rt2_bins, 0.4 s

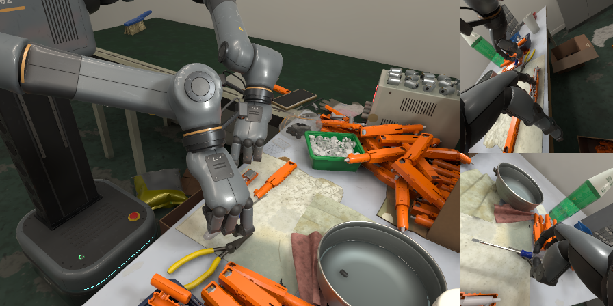R 755 -106 801, -8 -6 -100, 91 -42 -5, 1, tips 17 33 107, 25 56 109, 6 45 63, -14 43 57. L 666 86 774, 2 -3 -100, -42 91 -4, 73, tips 33 14 121, 30 -110 121, 6 -40 65, -13 -38 59. Camera 956 -388 1192, -46 67 -57, 82 58 2

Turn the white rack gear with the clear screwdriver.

0 128 128 128 128 128 128 255 128 128 128 128 128 128 128 128 128 128 128 128 127 129 128 128 128 128 60 128 128 128 128 128 128 128 128 128 128 128 128
